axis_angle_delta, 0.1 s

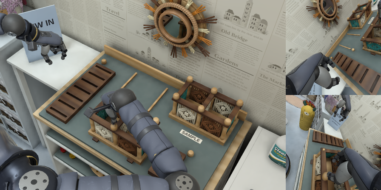R 443 -54 966, 1 -1 -100, 40 92 0, 21, tips 15 22 124, 15 73 126, 6 43 74, -10 40 66, -21 39 60. L 465 258 1018, 1 0 -100, -97 26 0, 21, tips 15 -22 125, 15 -72 126, 6 -43 74, -10 -40 66, -21 -39 60. Base. Camera -23 -618 1931, 48 43 -76, 68 -74 1

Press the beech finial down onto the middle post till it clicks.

right position: 0.1 -0.2 -2.2; rotation: 0.68 0.73 0.00 0.4; gripper: 2.2; thumb: 0.0 0.0 0.1; index: 0.0 0.0 0.0; middle: 0.0 0.0 0.0; ring: 0.0 0.0 0.0; little: 0.0 0.0 0.0
left position: 0.3 0.0 -0.1; rotation: 0.14 0.99 0.05 0.2; gripper: 2.1; thumb: 0.0 0.0 0.0; index: 0.0 0.0 0.0; middle: 0.0 0.0 0.0; ring: 0.0 0.0 0.0; little: 0.0 0.0 0.0
base: 0.0 0.0 0.0
